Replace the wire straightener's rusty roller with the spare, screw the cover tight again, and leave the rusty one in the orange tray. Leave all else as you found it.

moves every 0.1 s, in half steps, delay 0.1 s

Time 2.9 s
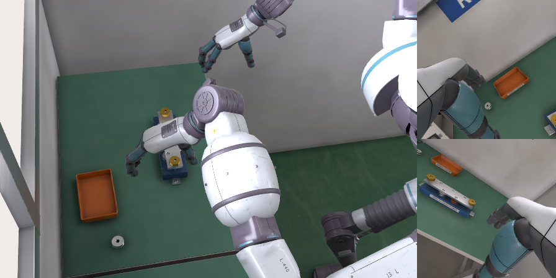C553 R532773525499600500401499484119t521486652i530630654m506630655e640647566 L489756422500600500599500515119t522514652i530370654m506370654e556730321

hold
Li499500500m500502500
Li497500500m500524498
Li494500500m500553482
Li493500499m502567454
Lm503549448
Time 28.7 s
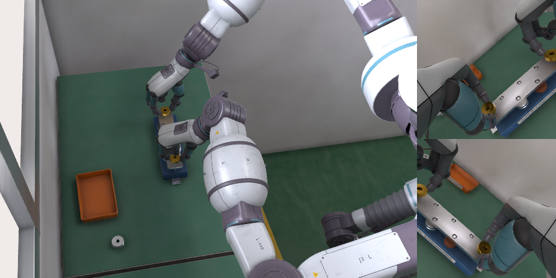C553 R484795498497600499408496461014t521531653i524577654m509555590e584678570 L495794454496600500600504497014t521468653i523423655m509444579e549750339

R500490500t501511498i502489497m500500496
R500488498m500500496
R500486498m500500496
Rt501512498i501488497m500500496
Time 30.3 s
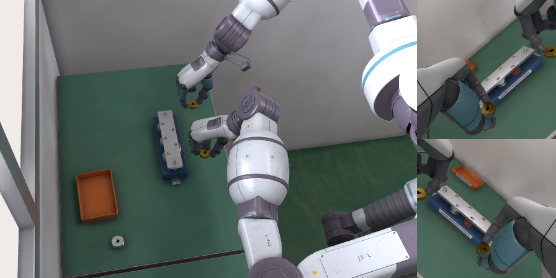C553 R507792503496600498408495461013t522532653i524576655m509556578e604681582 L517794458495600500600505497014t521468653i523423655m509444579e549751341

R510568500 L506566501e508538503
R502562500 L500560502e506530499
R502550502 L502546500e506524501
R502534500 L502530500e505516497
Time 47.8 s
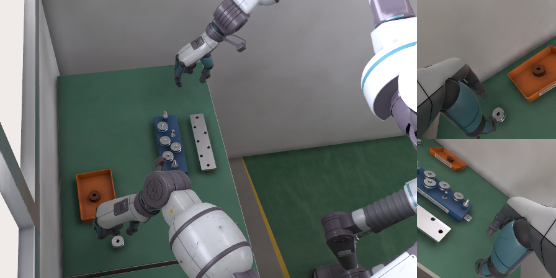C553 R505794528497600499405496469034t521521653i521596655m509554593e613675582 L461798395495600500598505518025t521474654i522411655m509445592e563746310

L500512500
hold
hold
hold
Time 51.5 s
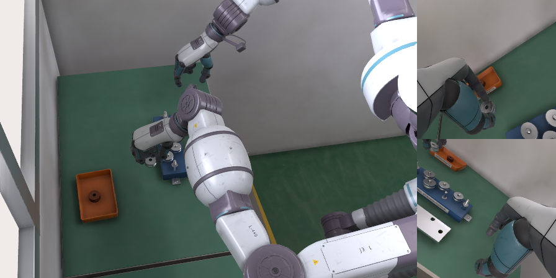C553 R504794528497600499405497469034t521521653i521596655m509554593e613674582 L480789450496600499598504519013t521465653i523419655m509444578e546741345

L538500605e484502589
L538500603e486498589
L537502596e490500586
L531514575e496508566
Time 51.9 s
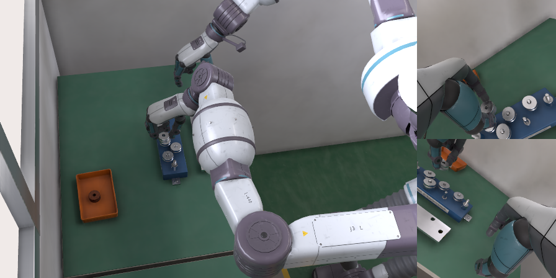C553 R504794528497600499405497469034t521521653i521596655m509554593e613674582 L488789472496600499598504519013t521465653i523419655m509444578e543741364

L519526550502500500500e500518545
L509536526e500518520
L502534509
L502520502
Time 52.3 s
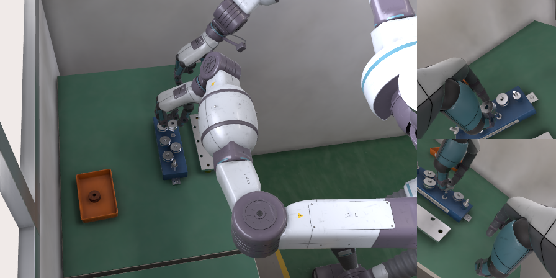C553 R505794528497600499405496469034t521521653i521596655m509554593e613674582 L493794484497600499598504519013t521465653i523419655m509444578e542744374

hold
hold
hold
hold
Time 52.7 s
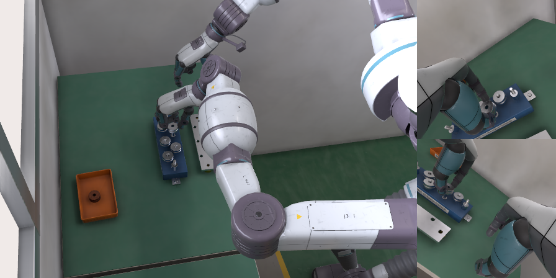C553 R505794528497600499405496469034t521521653i521596655m509554593e613674582 L493796484496600500598504519013t521465653i523419655m509444578e542745374

L498504500
L498510500
L500512500
L502512500
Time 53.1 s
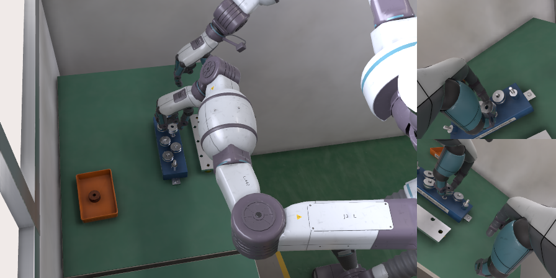C553 R504794528497600499405496469034t521521653i521596655m509554593e613674582 L493798484496600500598503519013t521465653i523419655m509444578e542746374

L500510498
L498512498
L498512500
L500512500
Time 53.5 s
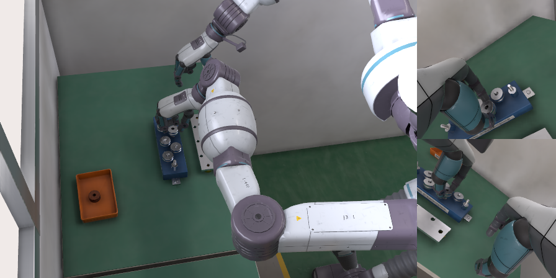C553 R505794528497600499405496469034t521521653i521596655m509554593e613674582 L493800484496600500598503519014t521465653i524419654m509444578e542748374

L500512500
L500510500t502488497
L500512500
L500510500
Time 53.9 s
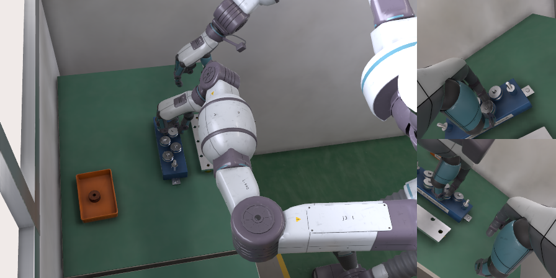C553 R504794528497600499405496469034t521521653i521596655m509554593e613674582 L493802484496600500598504519013t521465653i523419654m509444578e543749374

L498508500
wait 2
Lt502491498i501508498
L500502500t500497499i500503499
Lt500501500i500499500
hold
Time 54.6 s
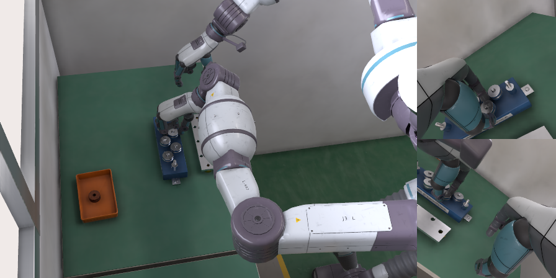C553 R505794528497600499405496469034t521521653i521596655m509554593e613674582 L493803484496600500598504519015t521466653i523419654m509444578e543750374

Lt500501500i500499500
L500498500t500501500i500499500
L500488500t500503500i500497500
L500474500t500504500i500497500e498480502
L500462500t500503500m500500502
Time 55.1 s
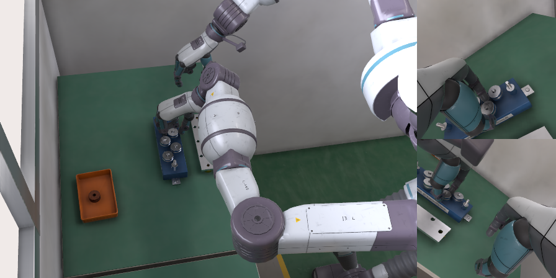C553 R504794528497600499405496469034t521521653i521596655m509554593e613674581 L493802484496600500598504519019t521469653i523416654m509444578e543749374

R500500498 L505458497t500501500i499498500m500501507
R505502485 L522464478500502500500t500504500i499495500
R508502467 L543470457498506498500t500507500i498492500m500500507
R515504442 L562482438498508498500t500508500i499492500m499500507e506492426
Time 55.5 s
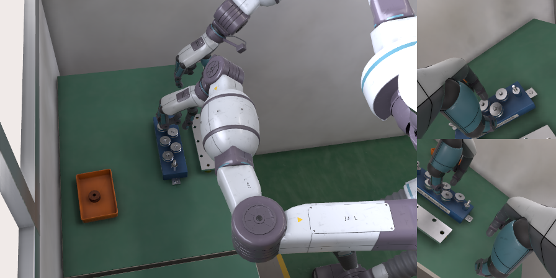C553 R505794526497600499405496469034t521521653i521596655m509554593e613675582 L496794481496600500598504518024t521472653i522412655m509445585e542745372

R518506424500500498500 L572494430500510498500m499501506e510496414
R519510418500502498500 L577502425500510498500m500501505e514502411
R518514424 L575504424499510496500m500500502e518508416
R513520450 L567512433499510496500m500500502e518506424
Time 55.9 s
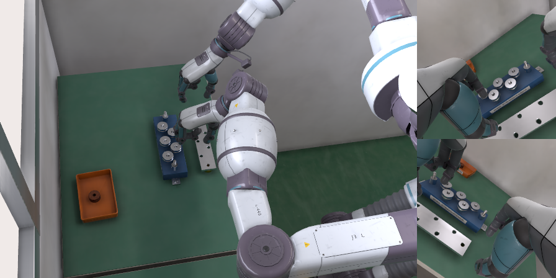C553 R509796511498600499405497470034t521521653i521596655m509554593e611685587 L511793466496600500599504511033t521479653i522405655m509446592e544745355

R507524475500500498500 L557524445499508496500m500500501
R501518492 L534534468
L515538486498502498500
L505526497
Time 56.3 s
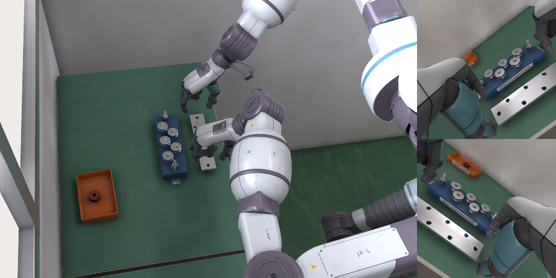C553 R510799506498600499404498470034t521521653i521596655m509554593e607692588 L520798457498600500600502506034t521479653i522405655m509446593e548747342

L502510498
hold
hold
hold
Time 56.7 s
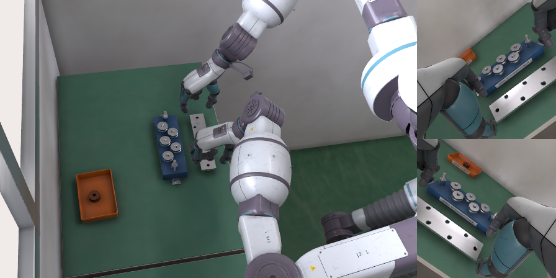C553 R510799506498600499404498470034t521521653i521596655m509554593e607692588 L521800456498600500600502506034t521479653i522405655m509446593e548749342

hold
R499518496 L499518508
R500534490500498500500 L496534511
R500542490500498500500 L496542511
R499534494t500502500i500498500 L497534508t500498500i500501500e501512506
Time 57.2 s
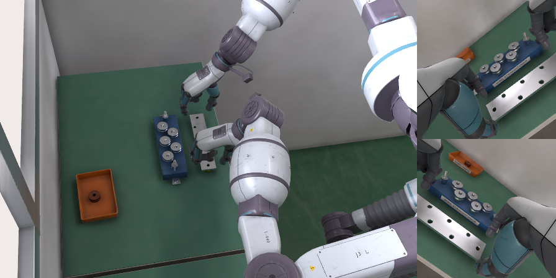C553 R510804505499600499405498470034t521521653i521596655m509554593e604697589 L520804458498600500600502506034t521479653i522405655m509446593e548753344

R501526496t500505500i501494500 L499528504t500495500i500505500e501510504
R502520498t500505500 L500520500e502508500
R500512498t500505500i501494500 L502514498t500496500i500505500
Rt500504500i500494500 Lt500496500i500505500
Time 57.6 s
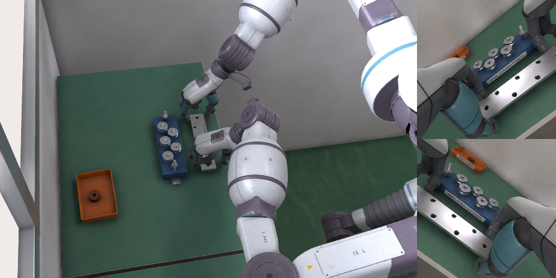C553 R510809504498600499405498470028t521524653i522591655m509554593e603701589 L520810459498600499600502506028t521476653i522408655m509446593e548754344

R500502500t500504500
Rt500502499 Lt500497500i500499500
Rt500509498i501491498m500500497 Li500504500
Rt501515497i502484496m500499496 Lt501491498i502511498m500500497
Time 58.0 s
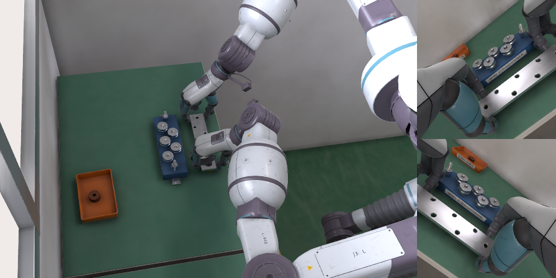C553 R510809504498600499405498469024t521527653i522588655m509554593e603701589 L520810458498600500600502506025t521473653i522410655m509446593e548754344

Rt501517497i502483496 Lt501485497i502518496m500501496
Rt501518497i502482496m500500496 Lt501484497i502518496
Rt501518496m500500496 Lt501482496i502518496m500500496
Rm500500496 Lm500500496
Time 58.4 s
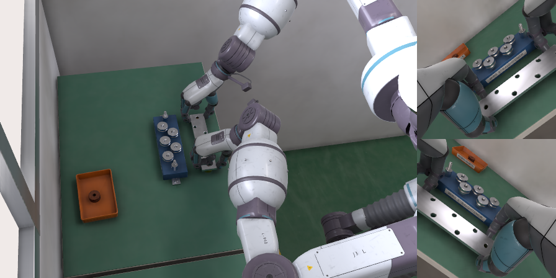C553 R510810504498600499405498470022t522528653i522587655m509554588e603701589 L520810458498600500600502506022t522472653i522413654m509446589e548754344

R500498500i503482496m500500496 L500498500m500500496
R500488500 L500486500m500500496
R500472500m500500496 L500470500
R500446500e512450488 L500446500m500500496
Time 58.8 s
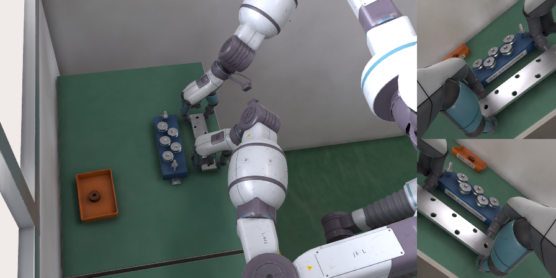C553 R510809504498600499405498470022t522528653i522587655m509554583e603701589 L520809458498600500600502506022t522472653i522413655m509446584e548754344

R496428499m500501497 L496430499
R479426494 L478426496m500499497e494456499
R457440490 L459438492500500498500e495456493
R433464488 L435464488
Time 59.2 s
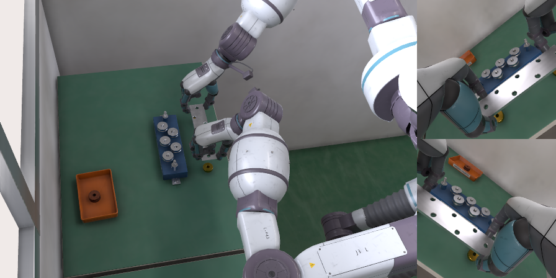C553 R508796504498600499405498470022t522528653i523587655m509555580e605689586 L519796458498600500600502506022t522472653i522413655m509446580e547748344

R419486485500498500500 L420486483m500499499
R416500482 L416500482500500500500
R422504483500498500500 L422502483e501492494
R443512489 L445512490
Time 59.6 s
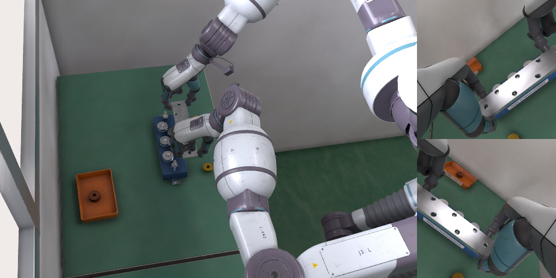C553 R493791501499600499405498469023t522528653i523587655m509555579e593680576 L503792455500600499600500506023t522472653i522413655m509444579e547744342

R469520494 L469520494
R490518500 L490520498
R498506502
hold
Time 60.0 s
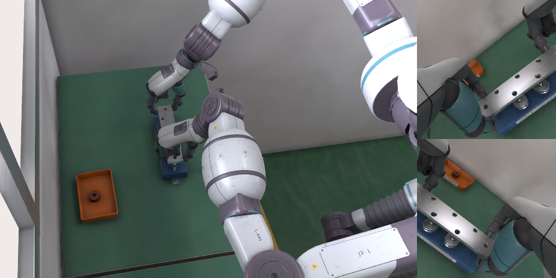C553 R484795499499600499405499469023t522528653i523587655m509555579e585680571 L495795454499600500600501506023t522472653i522413655m509444579e547745342

hold
L500500500
hold
R498502500 L500502500
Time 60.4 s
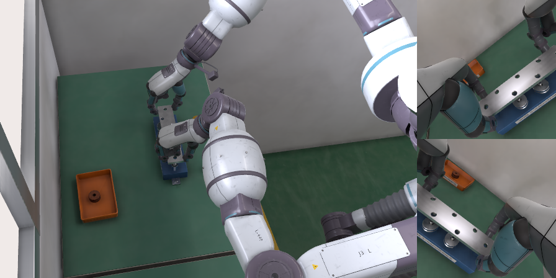C553 R485795499498600499405498469023t522528653i523587655m509555579e585680571 L495795454499600500600501506023t522472653i522413655m509444579e548745342

R498506500500498500500 L500506500500498500500
R498508500 L500508500
R500510500 L500510500
R500510500 L500510500
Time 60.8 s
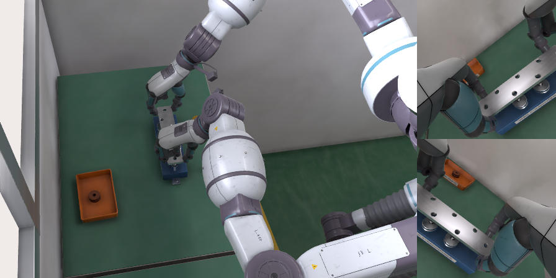C553 R484796499498600499405498468023t522528653i523587655m509555579e584681571 L495796454499600500600501507023t522472653i522413655m509444579e547746342

R500512500 L500510500
R498512500 L500510500
R500510500 L500510500
R500508500 L500508500
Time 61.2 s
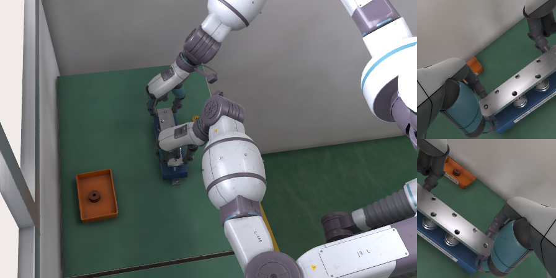C553 R484798499499600499405498468023t522527653i523586655m509555579e583683571 L495799454499600500600501507023t522472653i522413655m509444579e548747342

R500510500 L500510500
R500510500 L500510500
R500510500 L500510500
R500508500 L500508500
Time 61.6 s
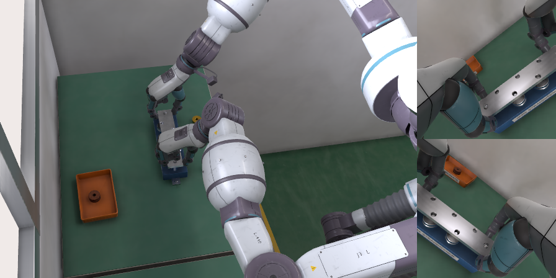C553 R484800499498600499405498468023t522527653i523586655m509555579e583684572 L495801454499600500600501507023t522472653i522413655m509444579e548748342

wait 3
Rt500509498i501491498 Lt500491499i501509499
Rt500501500i500499500 Lt500499500i500501500
Rt500499500i500501500 Lt500501500i500499500
hold
Rt500499500i500501500 Lt500501500i500499500
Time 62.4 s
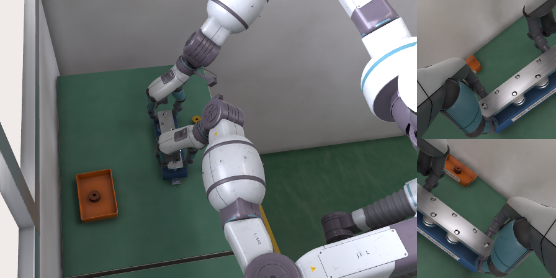C553 R484801499498600499405498468026t522525653i522588655m509555579e582685572 L495802454499600500600501507026t521474653i522411655m509444579e548749342

R498500500t500499500
R500488500t500495500i500505500m500500501e501486494 L500488500t500505500i499495500m500500501
R500474500t499500500i500501500m500499504e507476493 L500474500t500500499i500500499m500501504
R504456501m500499505e518466493 L504456501t500498500i500501500m500501505
R514450503t500504500m500500507e529466499 L514450503500502500500m500501508
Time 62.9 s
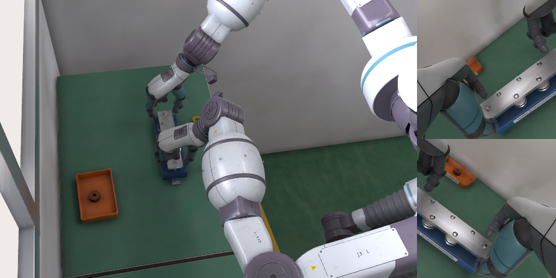C553 R484798499498600499405498468029t522523653i522591655m509554582e583682571 L495798454499600500600501507029t521476653i522409654m509445581e548747342

R545460512500496502500t500503500m500500507e554482524 L542460506500514502500m500500507e503474484
R577480524500492502500m500500507e576504549 L576482508500526502500i500501500m500500507e507486471
R596498530500490502500m500500505 L594498511500532502500m500500503e512502468
R593508527500490500500 L592506511500530502500m500500503e511510474
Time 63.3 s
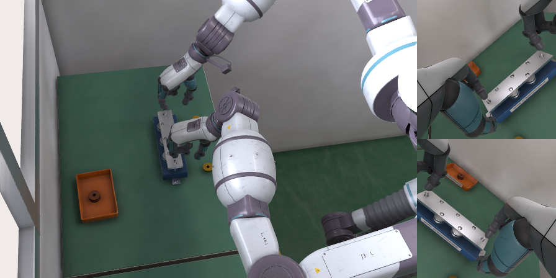C553 R495791502497600499407497464025t522526653i522590655m509554590e594679576 L506792455497600500600503495025t522473653i522410655m509446590e548743339

R572526519500492500500 L572526509500524500500m500500502e508514477
R549542511m500500501 L548542503500516498500
R525548507 L524548502m500500501
R509542504 L508542501
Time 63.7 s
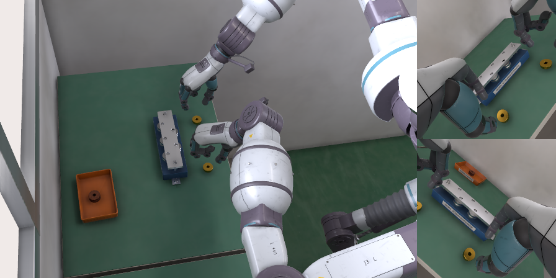C553 R509798506496600499408495460025t522526653i522590655m509554593e608690588 L520799456497600501598503480025t522473653i522410655m509446592e551748334

R502526500 L502524500
hold
hold
hold
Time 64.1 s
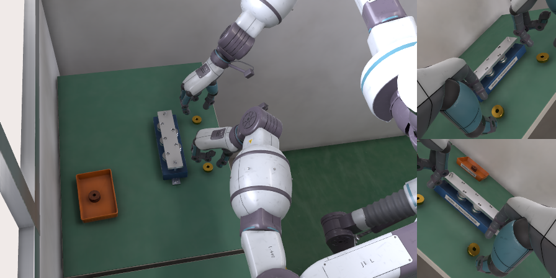C553 R509801506496600499408496460025t522526653i522590655m509554593e607693588 L520802456497600501598503480025t522473653i522410655m509446592e551750334

hold
hold
R501518494 L499518506
R502534488 L498534510
R502540490498498498500 L498542510e500518510
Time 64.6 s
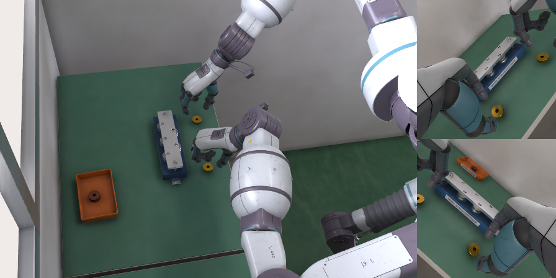C553 R509802506496600499408496460025t522526653i522590655m509554593e607694589 L520802457497600501598503480025t522473653i522410655m509446592e551751334

R499534494t500501500i500498500 L497534508500500502500t500498500i501502500
R501526496t500505500i500495500 L499526504t500495500i501506500
R502522498i500495500 L502522500
R500510498i500494500 L500512500t499496500i500505500
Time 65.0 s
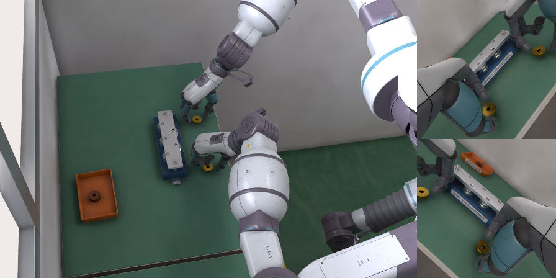C553 R510810504498600498409497460023t522528653i523588655m509554593e604701590 L520810458497600500598503480022t522471653i523412655m509446592e551754336

R500506500t500504500i501494500 Lt499496500i500505500
Rt500504500i501494500 Lt500496500i501505500
Rt500504500i501494500 Lt500495500i501506500
Rt499505500i500494500 Lt500495500i500501500
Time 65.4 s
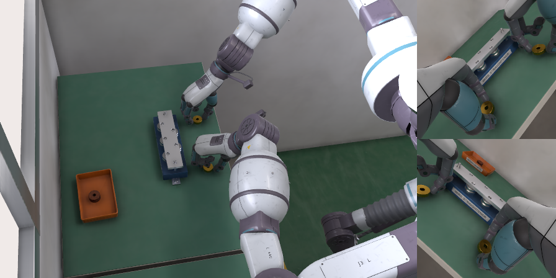C553 R510811504497600498409497460014t522533653i523581655m509554593e603702590 L520811458497600500598503480014t521467653i523419655m509446592e551755336

Rt500503499i500497499 Lt500497499i500503499
Rt500507498i501493498m500500497 Lt501493498i501507498m500500498
Rt501511497i502489496m500499496 Lt501489497i502512497m500501496
R500498500t501512497 L498500498t501488497
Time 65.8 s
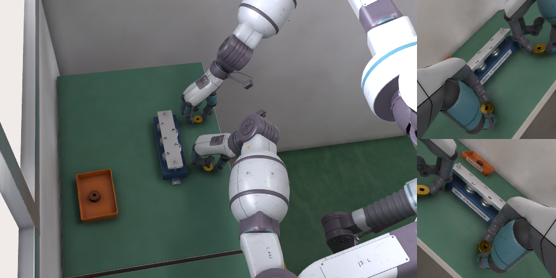C553 R510811504497600498409497460013t522533653i523579655m509554591e603702590 L520811458497600500598503480013t521466653i523421655m509446591e551755336

R500484500t501513497i502488497m500500496 L498486498t501488497i501511497m500500496
R498462500m500500496 L498464500t501488497i501511497m500500496
R498430500m500500496 L500430500m500500496e492456501
R492410499m500500496 L494408499m500500496e490440500
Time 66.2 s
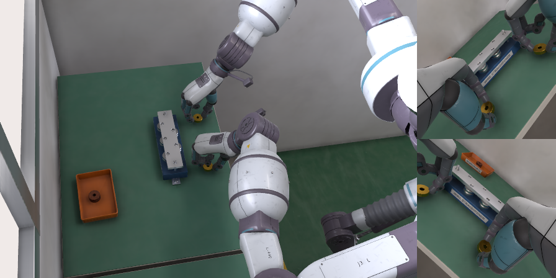C553 R510808504497600498409497460012t522534653i524578655m509554587e605699590 L520808458497600500598503480012t521466653i523421655m509446587e551754336

R463416493 L463414493500494500500e491448502
R427442487m500500496 L428440485500486498500m500500496e495466507
R400474479 L402472480500480498500e494478509
R394496478m500501497 L396494481500480500500e494488513
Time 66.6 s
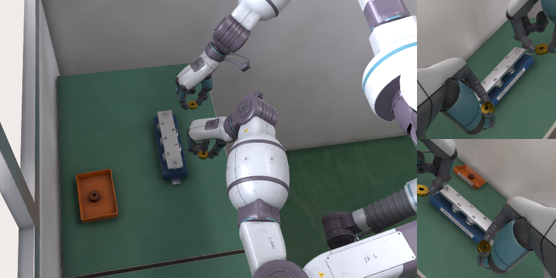C553 R500790502497600498409497460012t522534653i524578655m509554582e597679578 L510791456497600500599503486012t521466653i523421655m509446582e549743337

R420510483 L419510485500484502500m500499498
R451510491 L453512491500490502500
R480508498m500501499 L482508497
L496502501500498502500
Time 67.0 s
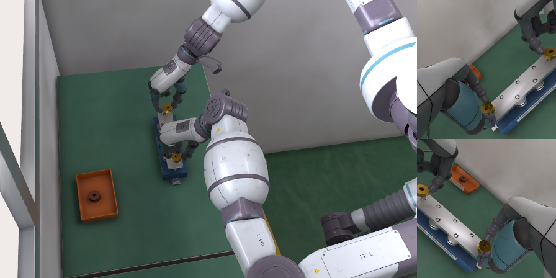C553 R485792499498600498409498459012t522534653i524578655m509555580e587677570 L496793454498600500600502496012t521465653i523421655m509445580e548743338

hold
hold
hold
R498502498 L500502500
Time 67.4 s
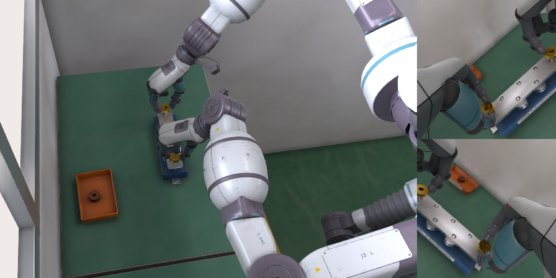C553 R485792499497600498409497460012t522534653i524578655m509556579e586678571 L495793454497600500600503497012t521465653i523421655m509445579e548744339

R496504497 L500506500
R496506497 L500508500
R498508500 L500508500
R500508500 L500508500
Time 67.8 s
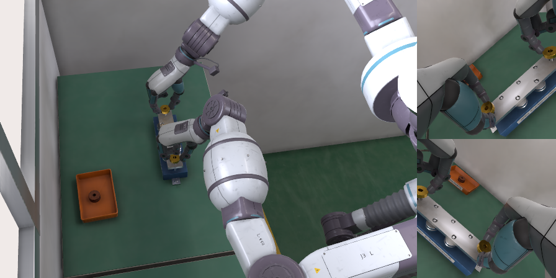C553 R484793499497600498409497460012t522534653i524578655m509556579e585678570 L495794454497600500600503497012t521465653i523421655m509445579e548744339

R502508500 L500508500
hold
hold
hold
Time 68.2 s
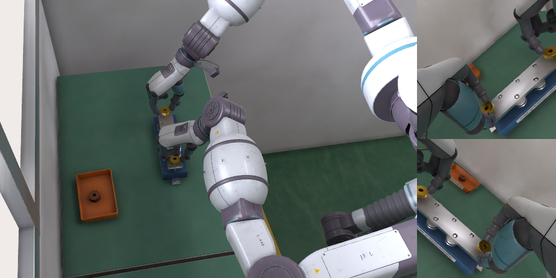C553 R484795499497600498409497460012t522534653i524578655m509556579e585679571 L495795454497600500600503497012t521465653i523421655m509445579e548745339

hold
hold
hold
R500502500 L500502500
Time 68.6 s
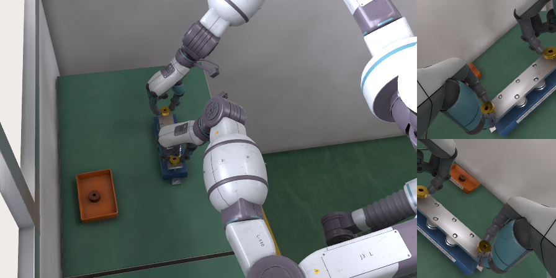C553 R484795499497600498409497460012t522534653i524578655m509556579e585679571 L495795454497600500600503497012t521465653i523421655m509445579e548745339

R500506500t501509498i501491497 L500506500t500491498i501509498m500499499
Rt500503499i500497499 Lt500497499i500503499m500499500
Rt500499500i500501500 Lt500501500i500499500m500501500
Lm500501501
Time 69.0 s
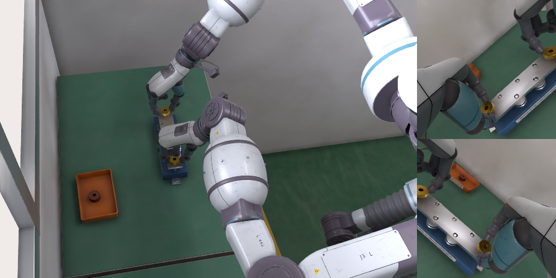C553 R484795499497600498409497460014t522533653i523579655m509556579e585680571 L495796454497600500600503497013t521466653i523420655m509444579e548746339

Ri500501500 Lt500501500i500499500
Rt500499500i500501500 Lt500501500i500499500
R501502496t500497500i500503500 L501502496t500503500i499497500
R510502479502502498500t500496500i499504500 L500502478501500496500t500504500i499496500
R523504464505502495500i500503500 L504504458501500494500t500502500i499498500e515498462
R533502474t500499500i499504500m500499505 L519502465i500498500m500500503e515498462
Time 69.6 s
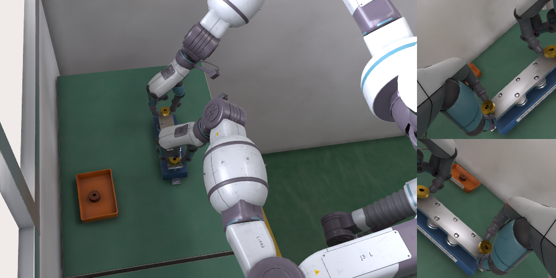C553 R485796497498600498408497460019t521530653i523582655m509556579e584680570 L495796452498600500600502497018t521470653i523417655m509445580e549746337

R531500506t500501500m500498509 L532500492t500499500m500500507e504496489
R506500554t500502500m500498509 L530500548m500500507e485502538
R472500584m500500508 L508498589i500499500m500500508e471498578
R438502558i499496499 L469500580i501505499m500500506
